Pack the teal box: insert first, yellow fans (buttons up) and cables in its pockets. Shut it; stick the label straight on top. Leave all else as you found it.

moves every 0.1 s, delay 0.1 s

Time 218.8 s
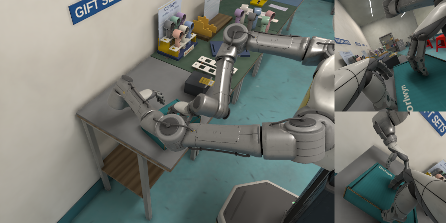C545 R513719451495600506434492575070t512510634i524594636m507598635r489594632e575643502 L489723477539591512441535428066t512490634i525408635m507408635r488408631e508667392

R504454514499498499500i500511499m500507500r500512499e509467517
R506449525499497499500e516465526
R507452532499496499500e522470532
R507454535499496499500t500499500e526471533 L500495503
R507455536499495498500e528471531 L497488506
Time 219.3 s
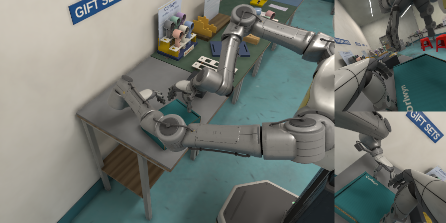C545 R515697462496600504430494571092t510497634i524605635m507605635r489606631e582629513 L489722477539591512441535428067t512491634i525408635m507407635r488407631e508667392

R507455536499495498500e530472529 L497476505
R507455536499495499500e531473526 L498467504
R508455536499496499500 L499468502
R508455536499496499500 L501475501
R507456536499495499500 L501487500
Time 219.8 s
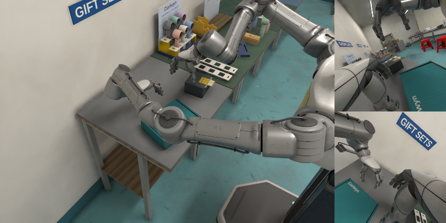C545 R519673481498600502424497565092t510497634i524605635m507605635r489606631e598613528 L486709480539591512440535428067t512491634i525408635m507407635r488407631e507661394

R506456536499495499500 L501495500
R506456536499495499500
R507457535500496499500e528483511
R507463529500497499500e522485507
R505472521500497499500e515491504
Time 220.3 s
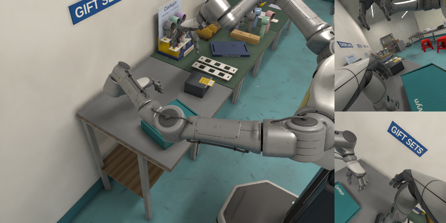C545 R522651500500600500418500558092t510497634i524605635m507605635r489606631e616603537 L486708480539591512441535428067t512491634i525408635m507407635r488407631e507659394

R503485511
hold
hold
hold
hold
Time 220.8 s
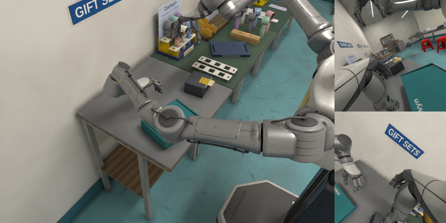C545 R522645504501600500417501556092t510497634i524605635m507605635r489606631e620600538 L486708480539591512441535428067t512491634i525408635m507407635r488407631e507659394

hold
hold
R501500499
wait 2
R501499499
hold
B500497500
B500485501
B500469501
